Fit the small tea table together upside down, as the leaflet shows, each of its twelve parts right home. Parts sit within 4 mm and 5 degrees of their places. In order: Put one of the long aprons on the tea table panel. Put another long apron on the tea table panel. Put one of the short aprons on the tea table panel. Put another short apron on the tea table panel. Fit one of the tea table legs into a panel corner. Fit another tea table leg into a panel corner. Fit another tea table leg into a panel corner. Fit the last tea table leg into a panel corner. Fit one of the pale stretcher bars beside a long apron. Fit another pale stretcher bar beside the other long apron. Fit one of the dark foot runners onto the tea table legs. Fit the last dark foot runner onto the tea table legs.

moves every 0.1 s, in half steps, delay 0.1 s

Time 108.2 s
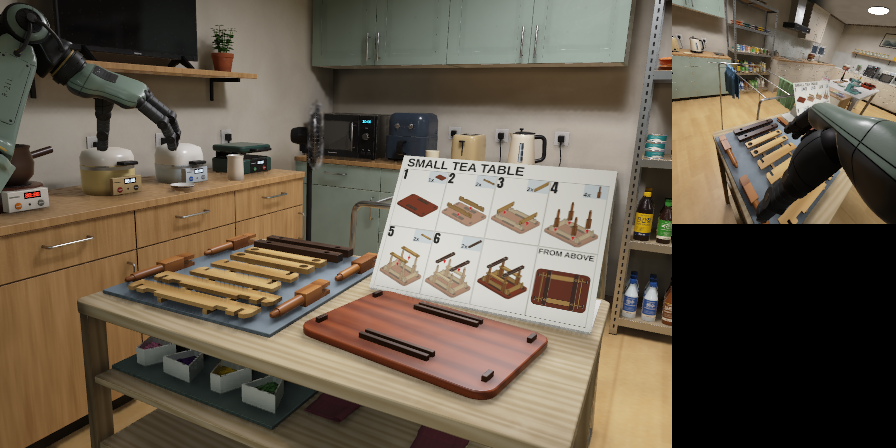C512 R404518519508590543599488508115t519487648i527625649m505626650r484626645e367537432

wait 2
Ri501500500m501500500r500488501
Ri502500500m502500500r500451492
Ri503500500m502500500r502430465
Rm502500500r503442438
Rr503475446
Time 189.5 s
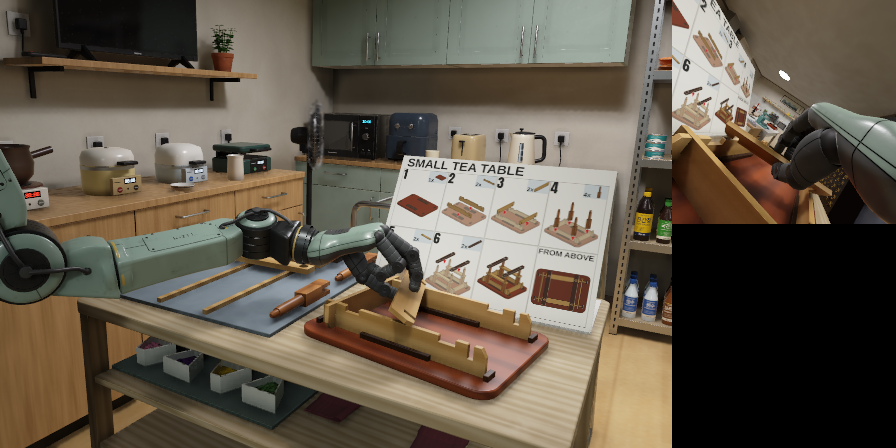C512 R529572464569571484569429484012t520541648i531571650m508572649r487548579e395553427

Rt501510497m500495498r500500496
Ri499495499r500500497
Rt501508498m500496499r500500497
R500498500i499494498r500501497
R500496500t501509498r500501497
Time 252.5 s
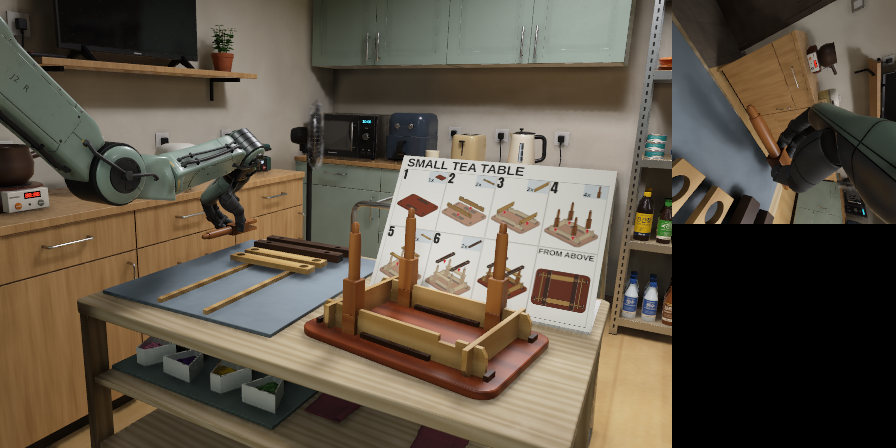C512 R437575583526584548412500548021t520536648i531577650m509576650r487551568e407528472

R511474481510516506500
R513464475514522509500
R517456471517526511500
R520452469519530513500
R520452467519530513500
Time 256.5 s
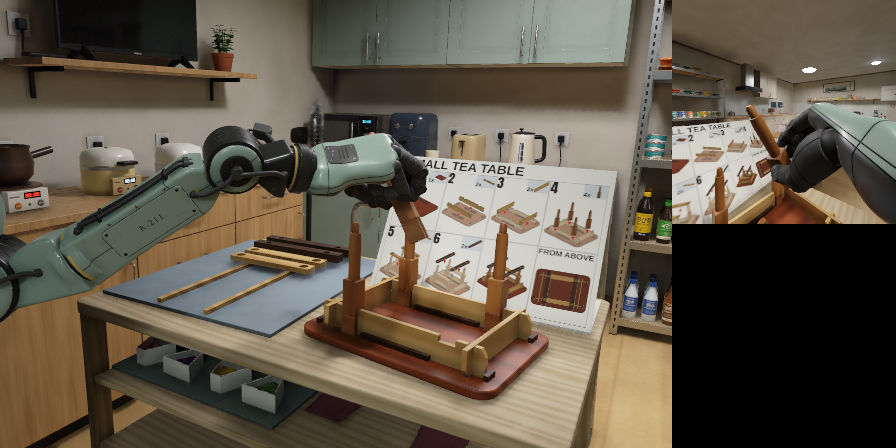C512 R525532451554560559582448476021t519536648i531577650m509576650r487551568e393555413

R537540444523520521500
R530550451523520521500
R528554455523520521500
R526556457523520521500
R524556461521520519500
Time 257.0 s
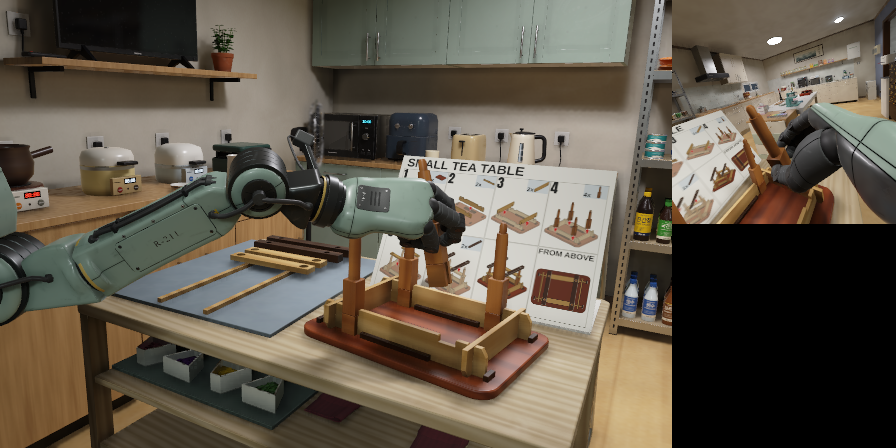C512 R535544436553557563584474452021t519536648i531577650m509576650r487551568e398553411

R522552465519516517500t502514497i499493498m499494498r500501500
R515542477513512511500
R509532486506508506500
R502522494
R500510498
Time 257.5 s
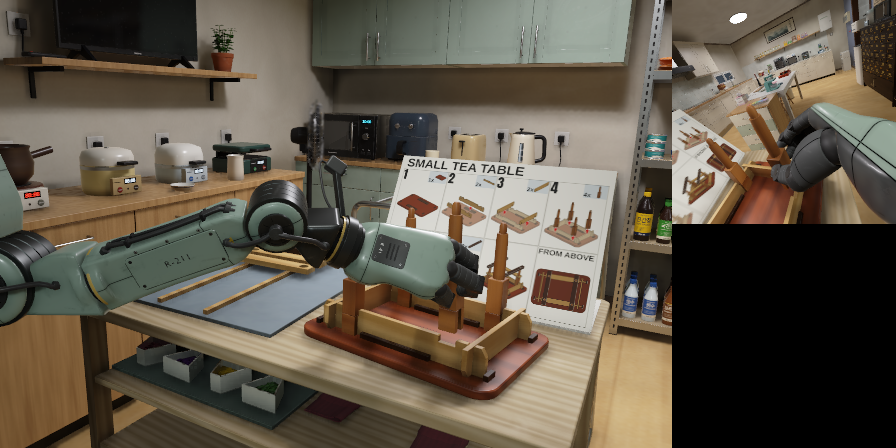C512 R540557428554554565579494439021t520536649i531577650m508576650r487552568e400552410

R498506500500500500500
hold
hold
hold
R500500502500500502500
R498504504
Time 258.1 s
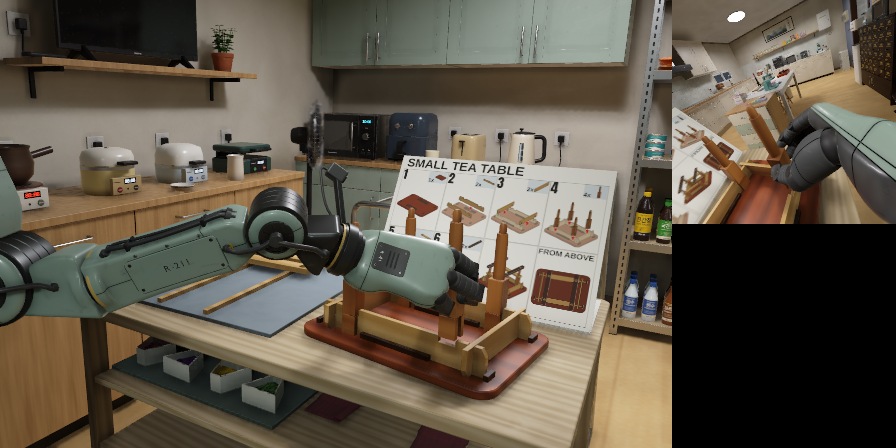C512 R540559428554554564579494439021t520536649i531577650m508576650r487552568e400553410

R498512504500500502500
R498520502
R500522500
R500526500
R500526500
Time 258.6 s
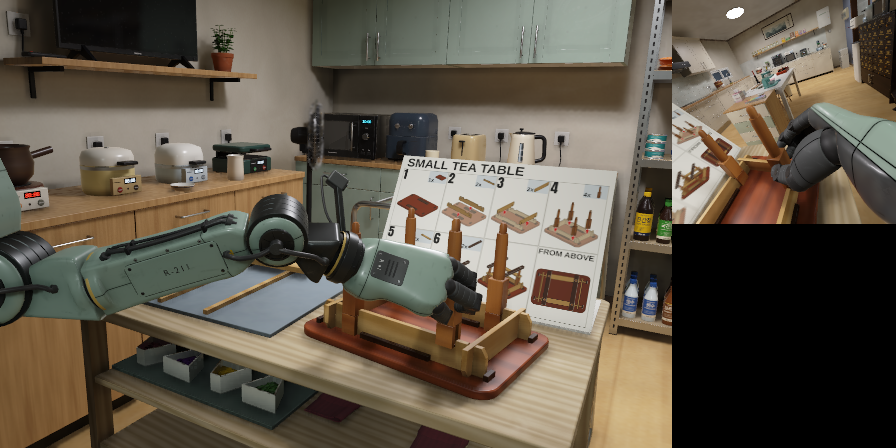C512 R540562428553555564579495439021t520536649i531577650m508576650r487552568e400553410

R500524500
R500522500
R498518500
R498512500
R500508500
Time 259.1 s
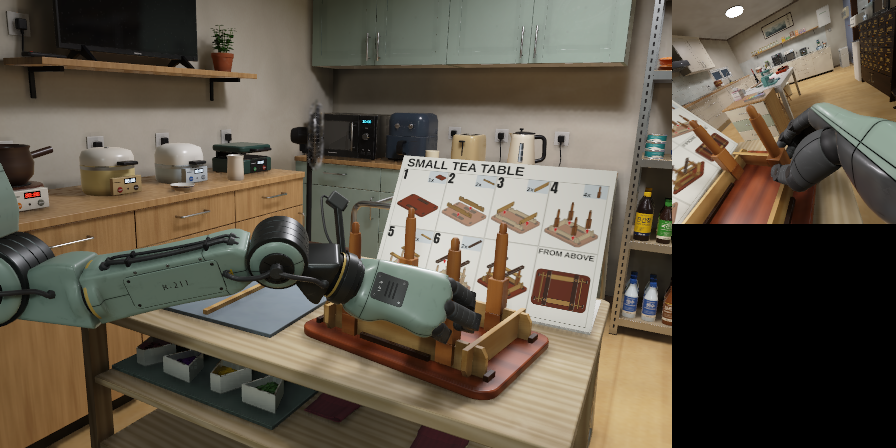C512 R540569428553555565579495439021t520536649i531577650m508576650r487552568e399553410

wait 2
Rt501510497i499494498m500495498
Rt500503499i500498499m500498499
Rt500499500i500501500m500501500
hold
Ri500501500m500501500
Rt500499500i500501500m500501500
Rt500497500i500503500m500503500
Rt500493500i500506500m500506500r500499503
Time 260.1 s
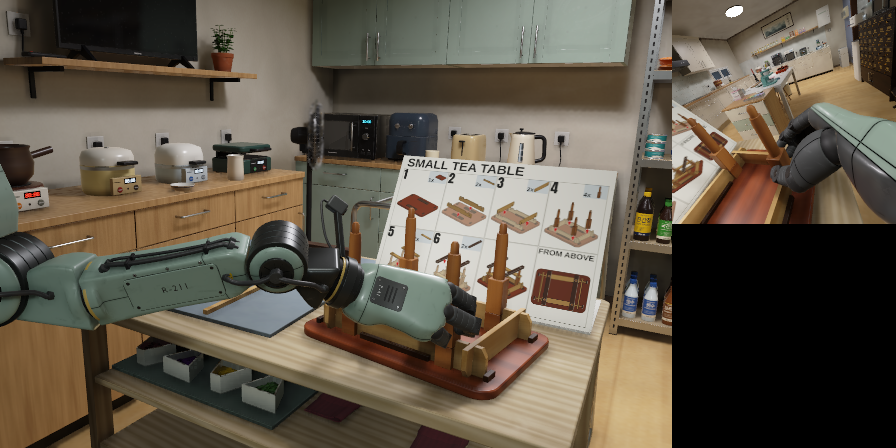C512 R540570428553555564579495439025t520534649i531579650m508578650r487552568e398553410

Rt500495500i500504500r500499506
Rr500499506
Rr500499506
Rr500498505
Rr500498505
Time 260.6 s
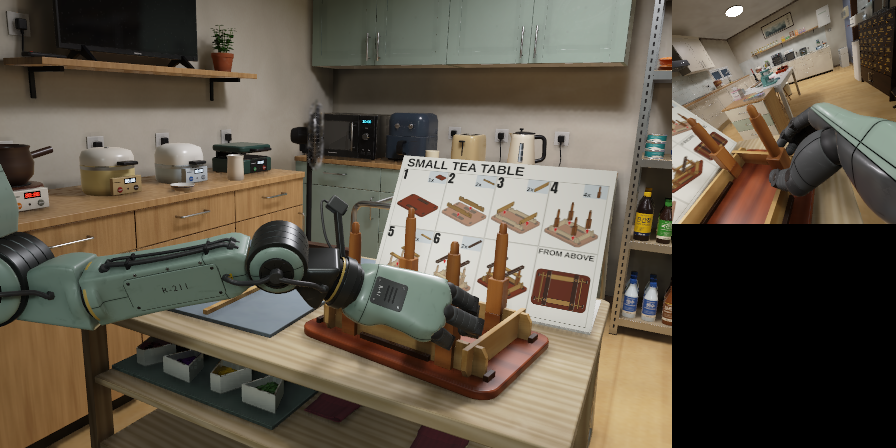C512 R540570428553555564579495439036t519529649i531584650m508584650r487550576e398553410

hold
hold
R494494496
R489486487500498500500
R479478477
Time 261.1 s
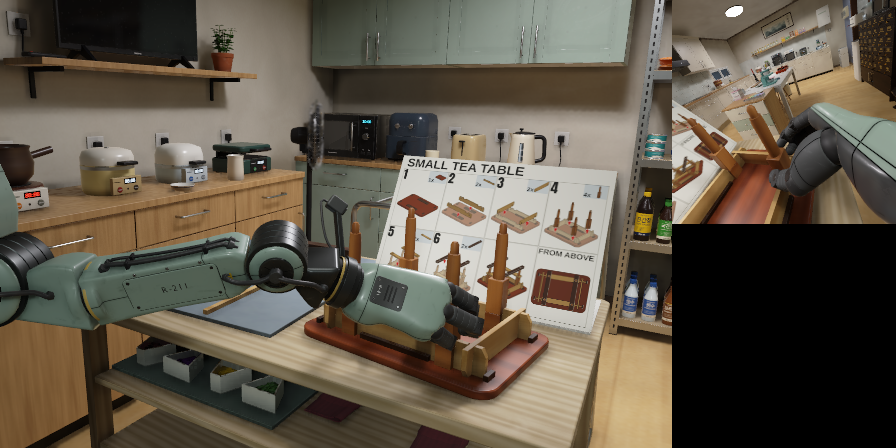C512 R539569428553555564579495439036t519528649i531584650m508584650r487548579e398553410

R468472468498496498500t500498500i500501500m500502500
R456470466492490496500i500502500
R444474463488484491500
R436480465485478487500
R429486471483474485500
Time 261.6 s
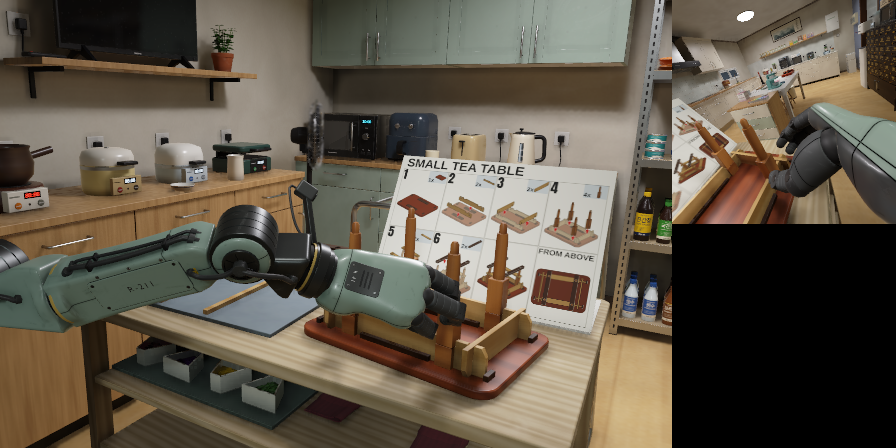C512 R529562420550557565583489445040t519527649i531585650m508586650r487548580e391555408

R429490486481472485500
R430492505479472485500
R433494527481472483500
R432498543481472483500
R433500555481472485500
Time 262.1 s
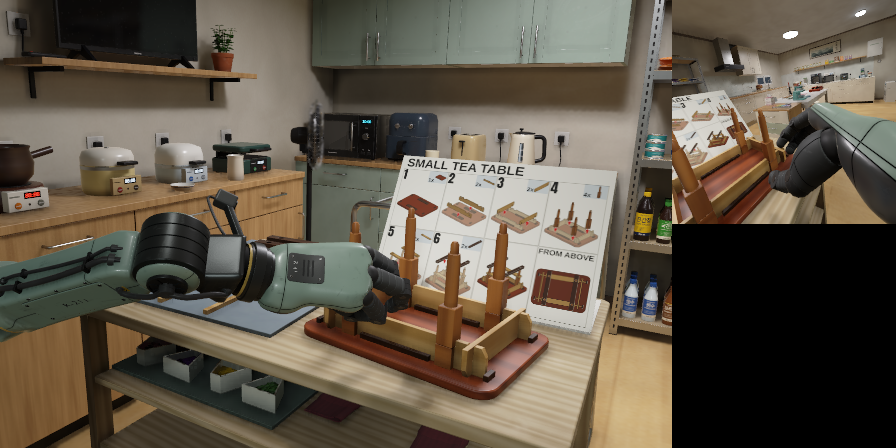C512 R509560418543562566590468471040t519527649i531586650m508586650r487548580e377557409

R435502565481472487500
R438504577483472487500
R440504587485474487500
R439506591483476489500
R441506593483476489500
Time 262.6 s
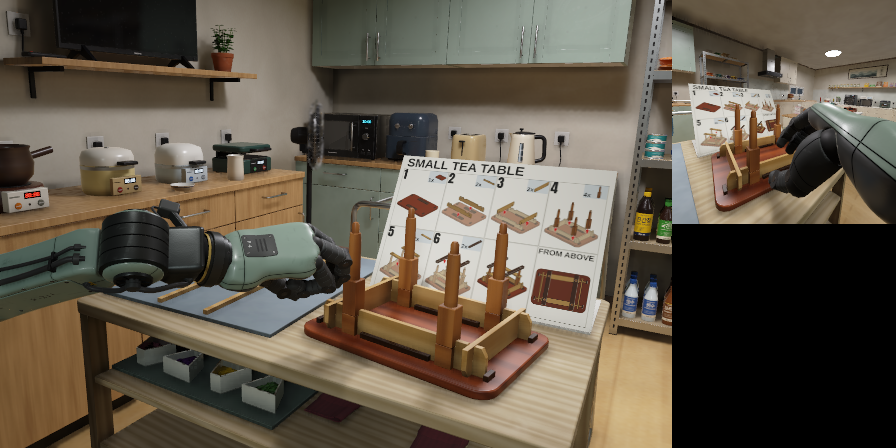C512 R489561439536569563588452503040t519527649i531586650m508586650r487548580e360557412

R445506597482476493500
R451506600480476499500
R457506602480476501500
R459506604478478503500
R461506606478478505500
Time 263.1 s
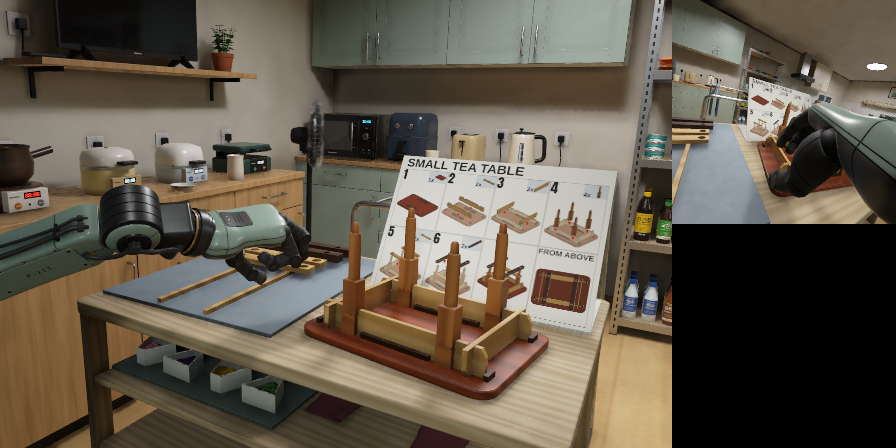C512 R474563465526580555582452531040t519527649i531586650m508586650r487548580e356556408

R463506606478476505500
R469508609476476505500
R475508611474476505500
R478508613474476505500
R482510613474476505500
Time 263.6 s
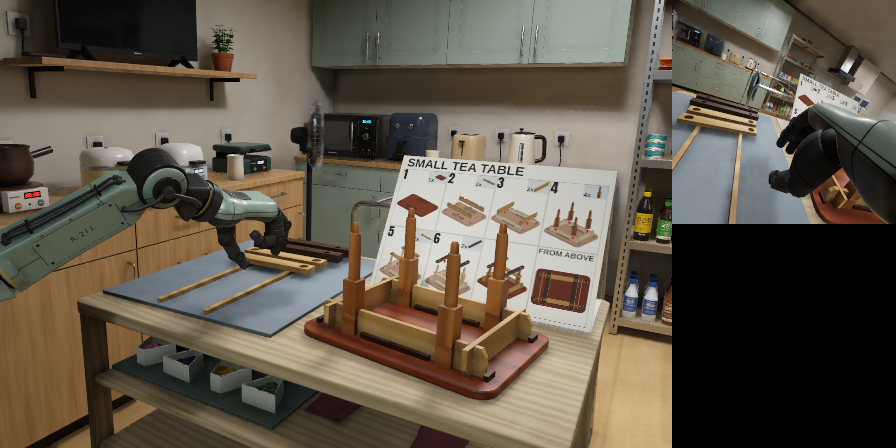C512 R465565490514591540575464555040t519527649i531586650m508586650r487548580e367557409

R490510614474476505500
R498510614476476505500
R506512614476476505500
R512514615476476505500
R517514609476478503500
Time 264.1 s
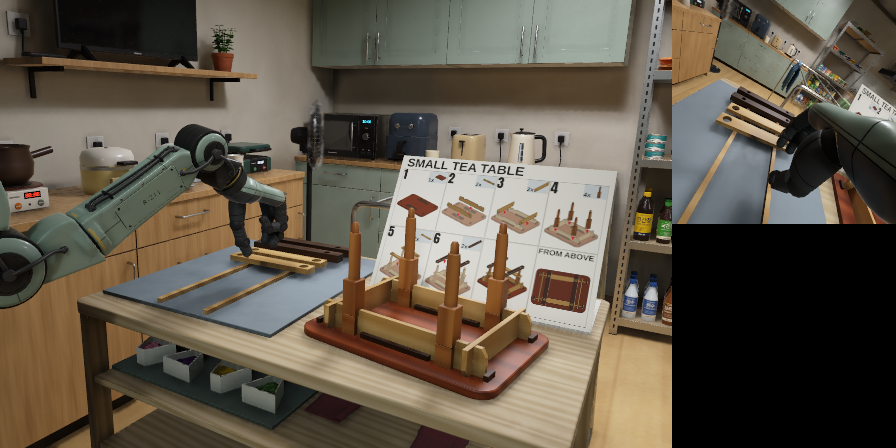C512 R462569520504598517561484578040t519527649i531586650m508586650r487548580e389554430

R515516599480480503500
R510522575486486501500
R506526546492492502500
R501522522496496500500
R502514508
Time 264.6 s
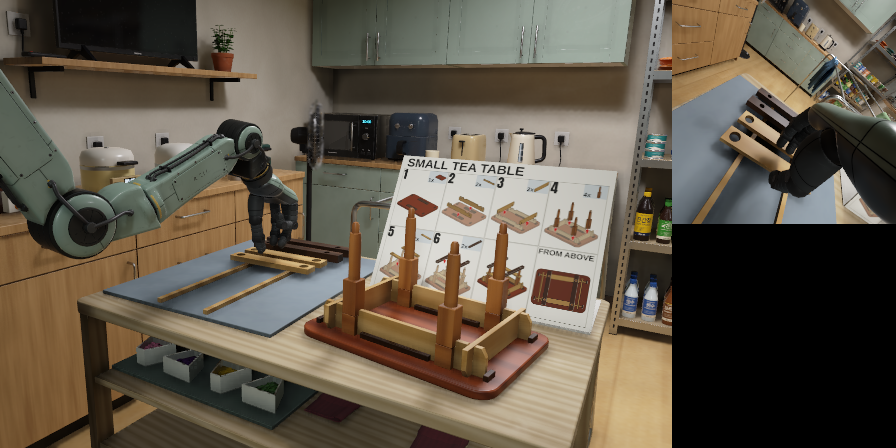C512 R465575542499600500548501588040t519527649i531586650m508586650r487548580e403543450

hold
hold
hold
R500510500502500500500
R500520500
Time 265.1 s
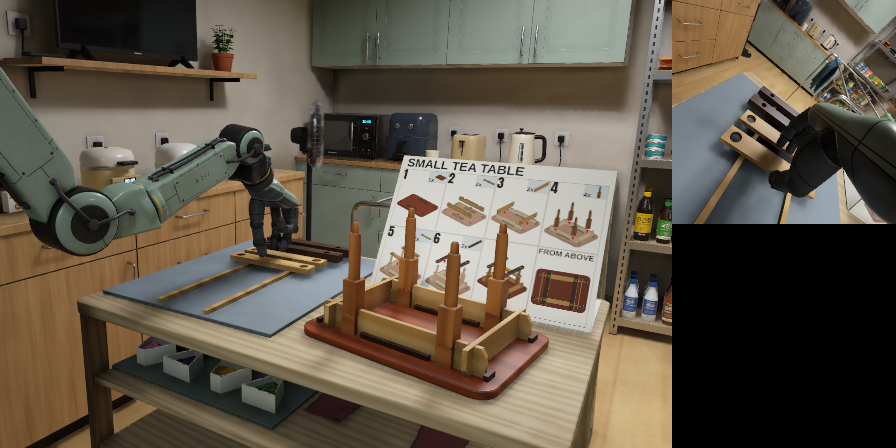C512 R465577543500600499548501588040t519527649i531586650m508586650r487548580e402543451

R498524498
R498522496
R496514492
R493506488
R491502484
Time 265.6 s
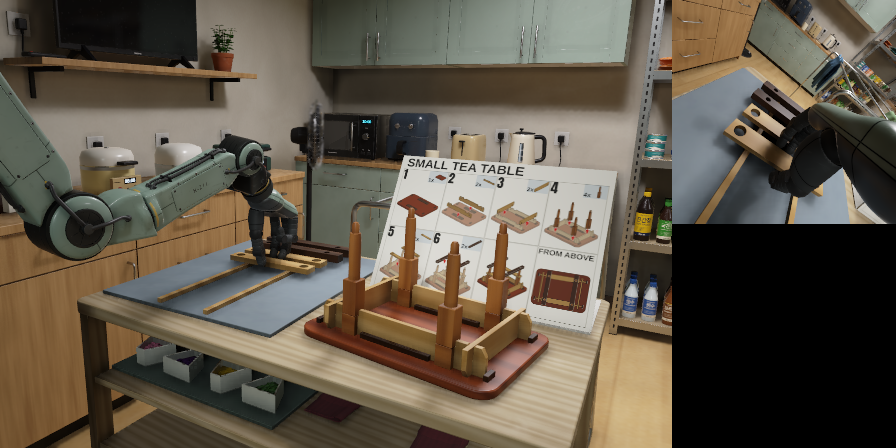C512 R465582542500600500548500588040t519527649i531586650m508586650r487548580e401545449

R491502484
R494506492
R498512498
R500512502
R502510502
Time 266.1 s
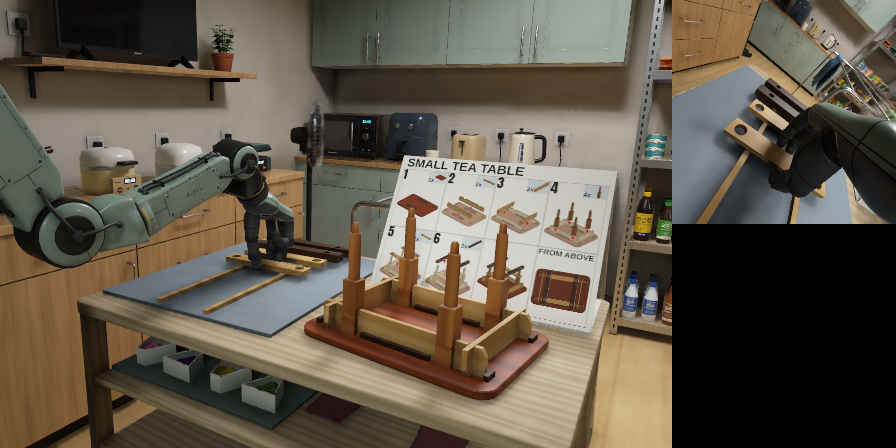C512 R463584539500600500548500588040t519527649i531586650m508586650r487548580e399546446

hold
hold
Rt500502500i500498500m500498500
Rt500505500i500495500m500494500
Rt500505500i500495500
Rt500505500i500494500m500494500
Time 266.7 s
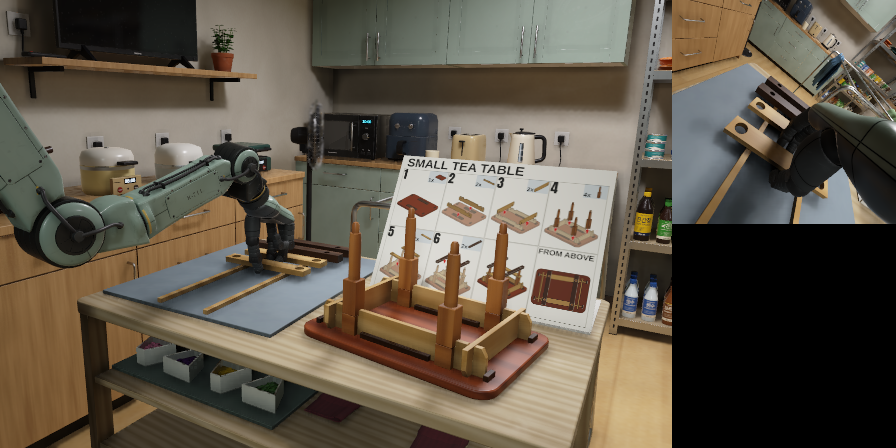C512 R463585539500600500548500588036t519528649i531584650m508583650r487548580e399546446

Rt500504500i500495500m500495500
Rt500502499i500499499m500498499
Rt501508498i499497499m500497498r500500498
Rt501514496i499495498m500494497r500500496
Rt501515496i499493498
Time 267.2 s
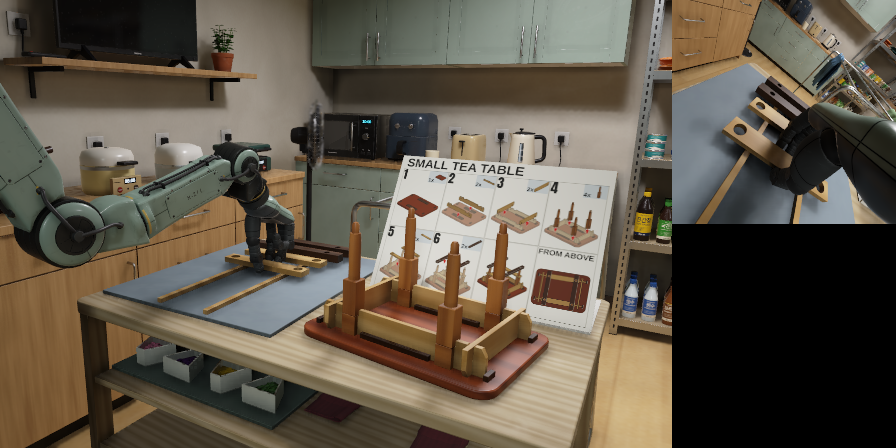C512 R463585539500600500548500588029t520531648i531580650m508579650r487548579e399546446

R500496500m500493497r500500496
R500490500t501514497r500500497
R500478500r500500497
R500470500m499493498r500501497
R500470500
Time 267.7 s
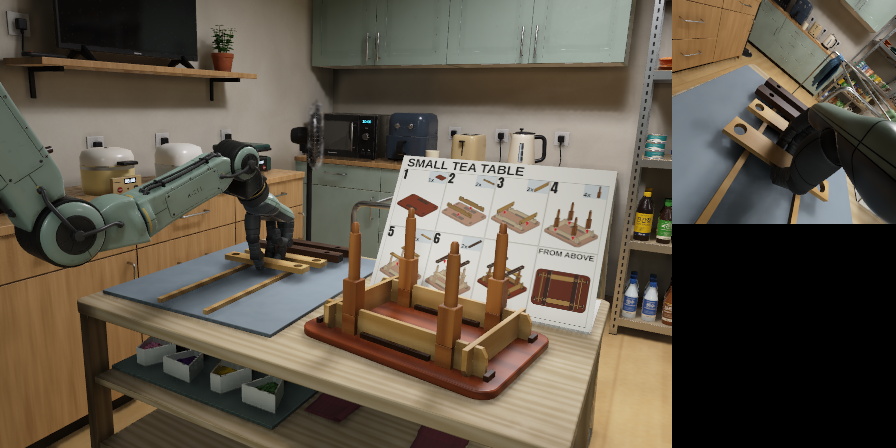C512 R463583539500600500548500588027t520533648i531579649m509579649r487548573e399546446

R498476500r500501497
R500486502
R500496500r500501498
hold
Rr500502498
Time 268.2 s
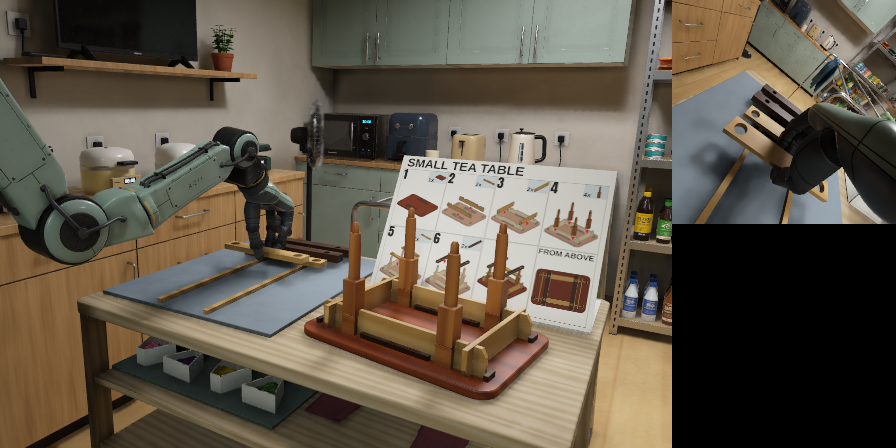C512 R463578539500600500548500588027t520533648i531579649m508579650r487550569e400545447

R502498500
R506490500504500496500
R514480499506502492500
R528466497511502485500
R540450494515502479500
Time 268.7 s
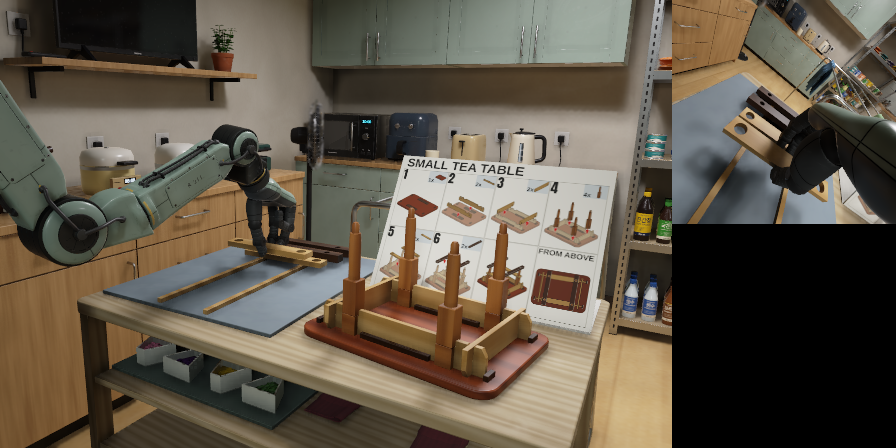C512 R467573539507600505548492587027t520533648i531579649m508579650r487552567e400546446

R549444482517504475500
R554442471517504471500
R556444457519504471500
R557446445519504473500
R555450435517504475500
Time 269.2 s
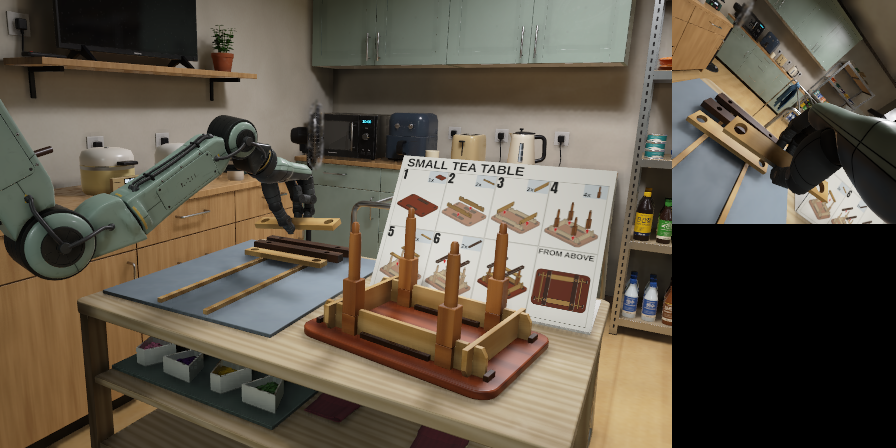C512 R481559533529593521546467582027t520533648i531579649m508579650r487552567e399549440

R556454429515504475500
R554460425515504477500
R552462422513502479500
R550464420511502485500
R552464420506504492500
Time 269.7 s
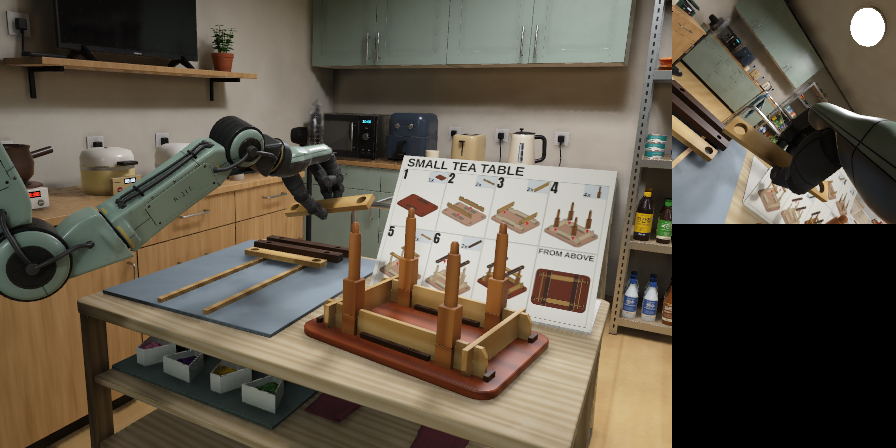C512 R499545511549580533539446574027t520533648i531579649m508579650r487552567e397552427

R552464418500504502500
R552466418493504512500
R550466416489504517500
R550468414487502521500
R548470412487502523500
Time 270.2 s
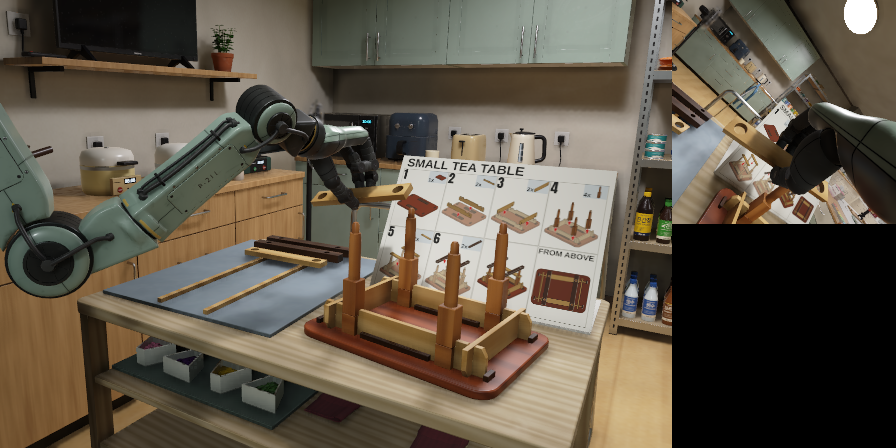C512 R512537490543586528545452575027t520533648i531579649m508579650r487552567e407549425

R544474412485504525500
R540480410483504525500
R537486408483504527500
R531494407483504529500
R523502407483504529500
